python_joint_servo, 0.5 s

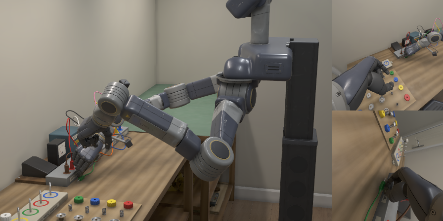R joints -3 71 -84 42 87 -34 -63, 652 124 22, 51 1 -86, 0 100 1, 0, tips 16 43 121, 17 56 123, 7 44 65, -10 42 58, -21 41 53. L joints 80 70 -53 81 98 -91 -3, 457 401 233, -8 -49 -87, -99 17 0, 14, tips 14 -26 124, 15 -67 125, 7 -43 74, -10 -40 66, -21 -39 60. Torso joints 588. Base. Camera -70 1728 681, 23 -94 -24, -97 -24 0
right.servo_j([-0.050, 1.235, -1.472, 0.728, 1.523, -0.585, -1.108])
right.gripper.move(0.000)
right.move_thumb(0.016, 0.043, 0.121)
right.move_index(0.017, 0.056, 0.123)
right.move_middle(0.007, 0.044, 0.065)
right.move_ring(-0.010, 0.042, 0.058)
right.move_little(-0.021, 0.041, 0.053)
left.servo_j([1.395, 1.228, -0.920, 1.406, 1.708, -1.587, -0.055])
left.gripper.move(0.014)
left.move_thumb(0.014, -0.026, 0.124)
left.move_index(0.015, -0.067, 0.125)
left.move_middle(0.007, -0.043, 0.074)
left.move_ring(-0.010, -0.040, 0.066)
left.move_little(-0.021, -0.039, 0.060)
torso.move(0.588)
base.move(0.000, 0.000, 0.000)

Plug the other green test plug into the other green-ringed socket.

right.servo_j([-0.002, 1.246, -1.563, 0.845, 1.467, -0.560, -0.968])
right.move_thumb(0.021, 0.077, 0.101)
right.move_index(0.025, 0.023, 0.102)
right.move_middle(0.007, 0.045, 0.063)
right.move_ring(-0.010, 0.043, 0.056)
right.move_little(-0.021, 0.042, 0.052)
left.servo_j([1.391, 1.232, -0.919, 1.400, 1.710, -1.589, -0.054])
left.move_thumb(0.015, -0.026, 0.124)
left.move_index(0.014, -0.067, 0.125)
left.move_ring(-0.010, -0.041, 0.066)
torso.move(0.586)
